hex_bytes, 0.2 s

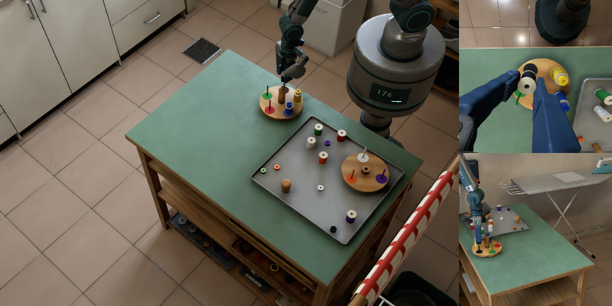R 170 1403 1352, 0 100 0, 53 0 -85, 29. Base. Camera 2331, -3 81 58, 100 4 0

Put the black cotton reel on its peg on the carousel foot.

8098078F7800800800C8D800800800
